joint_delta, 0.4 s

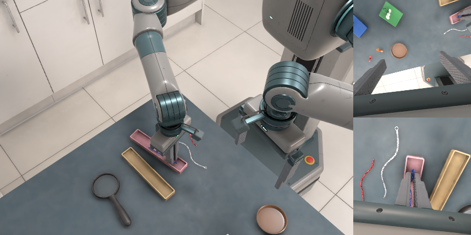R joints 86 2 -97 74 -92 82 -35, 634 89 21, 0 0 -100, 95 30 0, 8. L joints 118 55 -101 107 -71 97 -128, 547 333 277, 0 0 -100, 0 -100 0, 128. Torso joints 646. Camera 938 575 1017, -33 -49 -81, -83 56 0

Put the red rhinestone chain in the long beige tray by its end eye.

R504500503501503504500501
